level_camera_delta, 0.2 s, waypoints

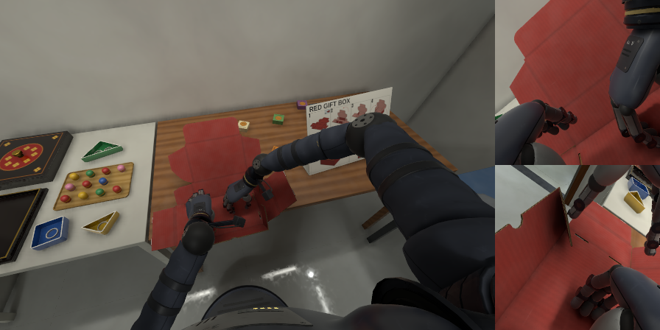R -31 688 333, 7 99 -9, -97 5 -26, 39, tips 15 19 124, 21 73 125, 4 72 124, -13 75 122, -28 77 109. L -134 619 288, -5 98 21, 25 22 -95, 96, tips 14 12 123, 21 -105 124, 4 -106 125, -13 -107 122, -28 -104 102. Base. Head -9 52. Camera 1487, 0 78 62, 100 0 0

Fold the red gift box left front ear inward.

R501511501499500497511t500500500i500500500m498521505r500500500l500500500 L469485502493502488500t501500500i500501501l500500500 B500500500 E501500
